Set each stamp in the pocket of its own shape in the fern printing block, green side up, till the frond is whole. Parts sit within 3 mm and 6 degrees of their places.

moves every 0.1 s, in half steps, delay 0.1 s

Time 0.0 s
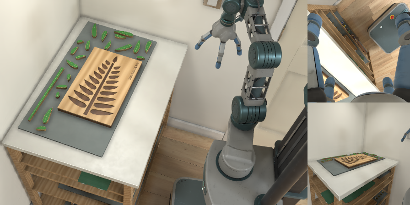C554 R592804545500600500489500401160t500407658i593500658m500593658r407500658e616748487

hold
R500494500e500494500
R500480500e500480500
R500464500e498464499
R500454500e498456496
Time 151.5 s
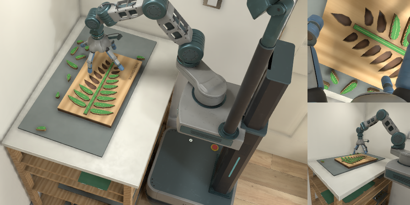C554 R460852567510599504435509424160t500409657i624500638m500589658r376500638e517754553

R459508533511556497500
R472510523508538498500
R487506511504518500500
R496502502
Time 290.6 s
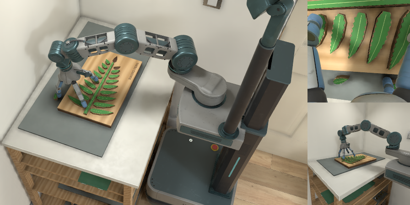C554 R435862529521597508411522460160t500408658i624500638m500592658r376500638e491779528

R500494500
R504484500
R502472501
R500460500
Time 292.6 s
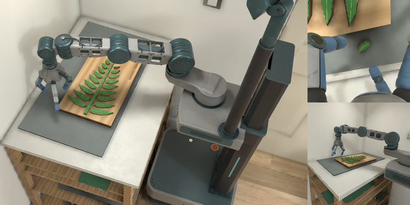C554 R412856521500600500403500476064t500460658i624500638m500542658r376500638e484792526

Rt500513500m500487500
Rt500513500m500487500
Rt500506500m500488500
Rt500505499m500494499
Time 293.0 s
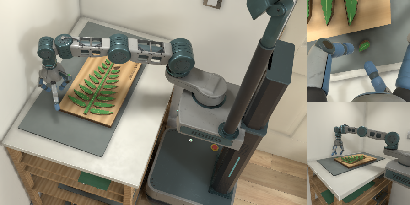C554 R412856521500600500403500476031t500476658i624500638m500527658r376500638e484792526

Rt500503499
R498502499t500506498i499500501m500494497r501500501
R494518499500502500500t500501499i500500499m500497499r500500499
R490536497500504500500t500503499i498500502m500494498r502500502
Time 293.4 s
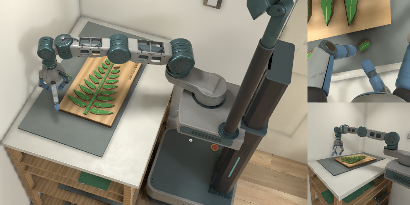C554 R412856521500600500403500476020t500481656i623500639m500520656r376500639e484792526

R492544498500504500500i493500506r507500506
R497542498t500501499
R499530502t500497501i503500497m500504502r497500497
R500518500
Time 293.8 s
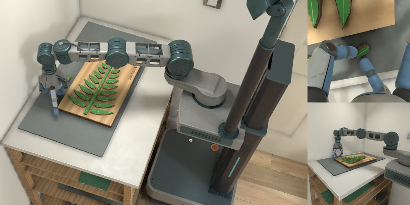C554 R411865520500600500402500478014t500483656i618500643m500516655r382500643e482796525

R500508500
Rt500499501i502500498r498500498
hold
Rt500504500m500496500
Rt500505500
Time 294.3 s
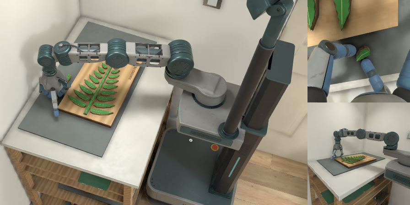C554 R411867520500600500402500478022t500480657i624500638m500520657r376500638e482797525

Rt500505500m500496500
Rt500505500m500496500
Rt500505500m500496500
Rt500505500m500496500
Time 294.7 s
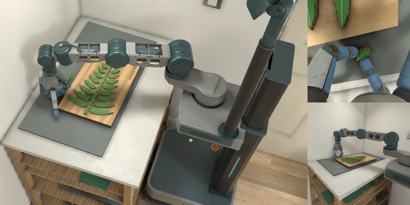C554 R411867520500600500402500478011t500486657i624500638m500516657r376500638e483797525

Rt500502499i499500501m500497499r501500501
Ri497500503m500496498r503500503
R500498500i496500504m500496497r504500504
R500490500i494500505m500497498r506500505
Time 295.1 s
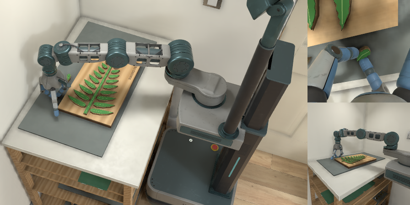C554 R411867520500600500402500478009t500487658i623500639m500515658r377500639e483797525

R500480500i495500504r505500504
R500468500
R500460500i496500503r504500503e503488499
R500458500
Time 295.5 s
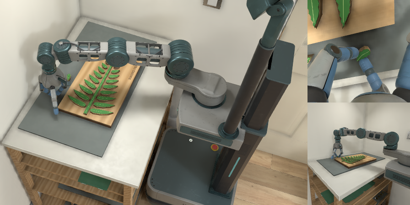C554 R411863520500600500402500478009t500487658i617500644m500514657r383500644e483795525

R500462500
R500476500
hold
R500500500e501490498
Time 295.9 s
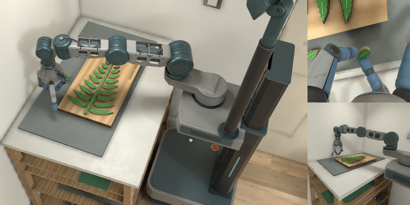C554 R411855520500600500402500478009t500487658i614500646m500514657r386500646e483793525

Re503492499
hold
R503500502500502500500
R519494514500512500500
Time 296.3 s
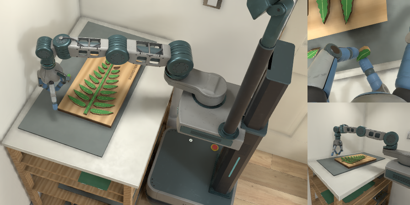C554 R411855520500600500402500478009t500487658i614500646m500514657r386500646e483792524

R542488528500524500500
R568484546500540500500
R589486554500550500500
R599490560498556499500e595448571
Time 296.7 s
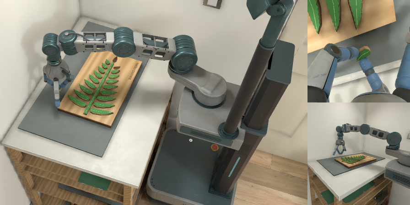C554 R419854526500600501400500495009t500487658i614500646m500514657r386500646e491785532

R603494562498558499500
R602500564498558499500
R601500561498558499500
R601500561498558499500
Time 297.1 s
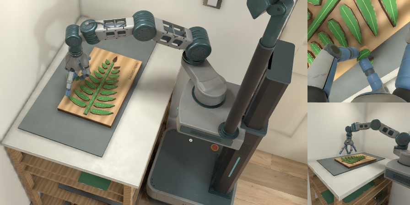C554 R440853539499600501407499536009t500487658i614500646m500514657r386500646e511774545

R600500563498558499500t500503499
R598500562498558499500e585468537
R598500562498556499500
R596506561499554497500
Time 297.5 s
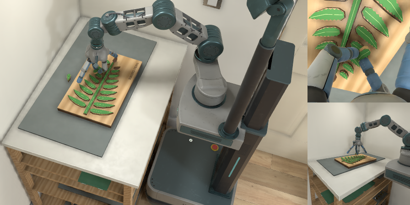C554 R461853552499600500431499572008t500487658i614500646m500515657r386500646e530765553

R588512556499550497500
R568514541499540497500
R546512528498526499500
R521506515498514499500
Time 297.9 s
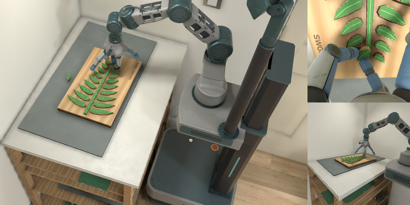C554 R479855563499600500461500592008t500488658i614500646m500515657r386500646e545759557

R506502506
R502500501501500498500
hold
hold
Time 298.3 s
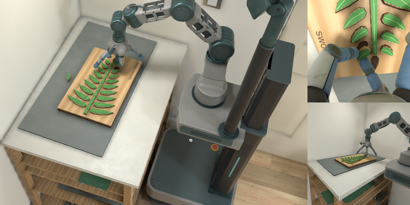C554 R482856565500600500466500594008t500488658i614500646m500515657r386500646e547759558

R498514499
R499526497499500502500
R501526498
R502516501
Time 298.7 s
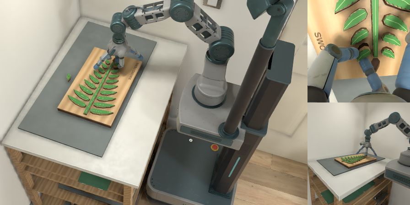C554 R482858564500600500466500594008t500488658i614500646m500515657r386500646e546759558

R500510500
R500506500
R500504500
Rt500502499
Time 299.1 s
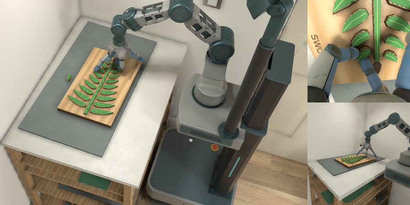C554 R482861564499600500466500594008t500488658i614500646m500515657r386500646e545760558

R499502502t500501500m500499500
Rt500499500m500501500
Rt500497500m500503500
R499502502t500497500
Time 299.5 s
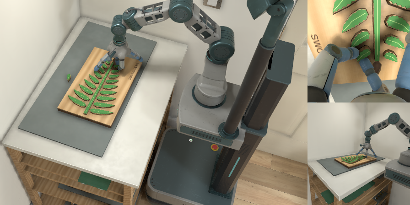C554 R482861564499600499466500594009t500487658i614500646m500515658r386500646e545760559

hold
hold
Rm500502500
Rt500498501
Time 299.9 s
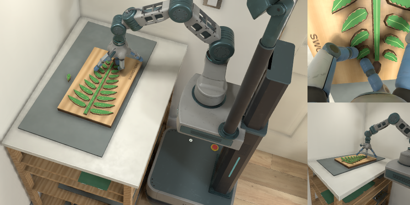C554 R482861565499600500466500594012t500486657i614500646m500517657r386500646e545760559

Rt500497501
R500494500
R500482500t500496501m500499500
R487476490498492499500t500484500i504500497m500511500r496500497e499504497
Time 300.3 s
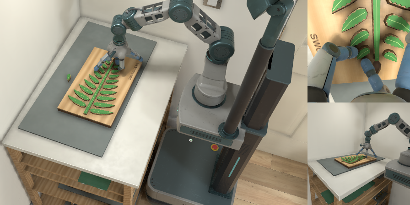C554 R482861565499600500466500594016t500484658i614500646m500519657r386500646e545760559

R470478477498480496500t500475499i507500494m500524500r493500495e480508495
R445482460496464491500t500472499i508500494m500534500r492500494e447516491
R420482442494450487500t500470500i506500495m500538500r494500495e412532487
R408484432492442486500t500463500m500538500
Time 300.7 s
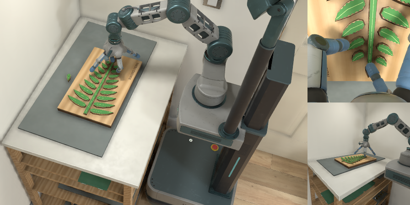C554 R476856560502600498453503588061t500459657i620500641m500540658r380500642e540762558

R405486429489440487500t500460500i502500498m500539500r498500498
R406488431488442488500t500471499m500529499
R411490434487446490500
R424496444488454493500t500495499
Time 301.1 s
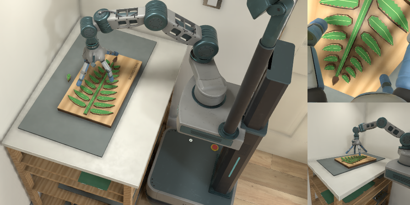C554 R457852546514599494421515560154t500413658i624500638m500586658r377500639e517770553

R443500459490466494500t500498500
R468502476493480496500m500501500
R487502490
R498500499500498500500
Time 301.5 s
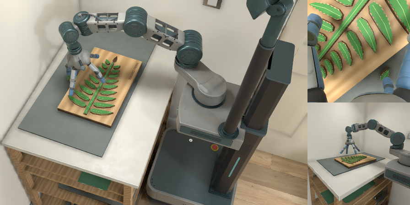C554 R444852536521597492409523536160t500407657i624500638m500592657r376500639e499774548

hold
hold
R509512496
R520524494
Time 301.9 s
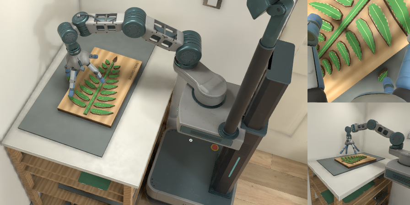C554 R444852536521597492409523535160t500407657i624500638m500593657r376500639e499774547

R516534496e516526508
R505538499e508534507
R500534500
R500524500
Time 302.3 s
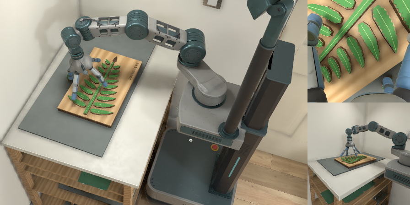C554 R447859535521597492409523535160t500407657i624500638m500593657r376500639e501779548

R495512504
R489504510
R483500516
R481500516
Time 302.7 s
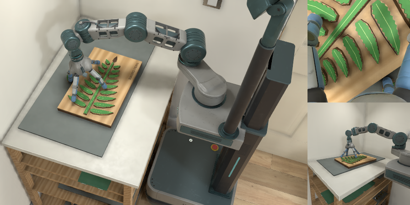C554 R446862536521597492409523535160t500407657i624500638m500593657r376500639e500782549

R481500516
R485500514
R493498508
R500494500
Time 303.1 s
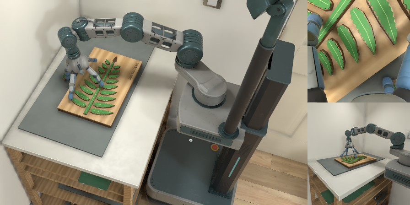C554 R442862540521597492409523535160t500407657i624500638m500593657r376500639e497783549

R502482497
R501472498
R500462500
R500460500499498502500t500506500m500494500
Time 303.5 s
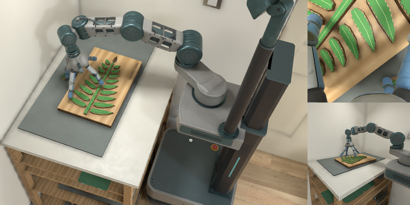C554 R442859539521597492409523535160t500407657i624500638m500593657r376500639e497781549

R496472502496482502500t500512500m500488500
R491488506494464506500t500511500m500488500
R485498510490440508500t500511500m500489500
R483498513487422511500t500511500m500489500
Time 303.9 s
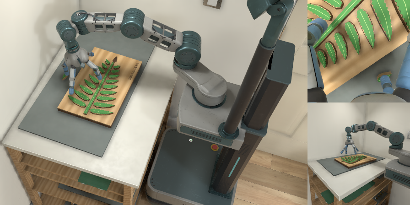C554 R441853540520598492405521522145t500418658i624500638m500582658r376500639e497778549

R480500514486412512500t500511500m500489500
R480504514488412512500t500511500m500489500
R482504515490412513500t500511500m500489500
R480502514490412513500t500511500m500489500
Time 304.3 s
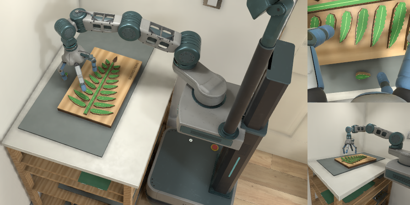C554 R437853543516599494409512461118t500432658i624500638m500569658r376500639e495784551

R478502513491412511500t500511500m500489500
R478504513492412509500t500512500m500488500
R480504514494412510500t500512500m500488500
R480504514494412510500t500512500m500488500
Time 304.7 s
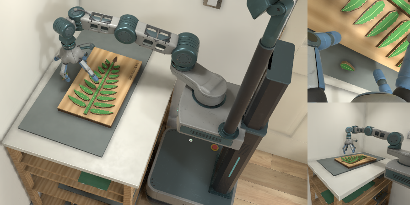C554 R433853546511599495451501413090t500447658i624500638m500556658r376500639e491789552

R476502516497412510500t500513500m500488500
R473502514498410508500t500513500m500487500
R467502515499410509500t500513500m500487500
R465504519499412509500t500513500m500487500
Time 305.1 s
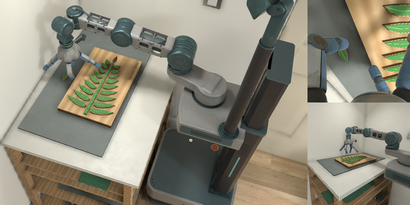C554 R427854549506600497524496403055t500465658i624500638m500539658r376500639e487794550

R465506519499414509500t500506500m500487500
R466506517502420508500t500504499m500495499
R473504514503438507500t500511496i498500502m500485494r502500502
R480504509502458504500t500504499i499500500m500494498r500500499
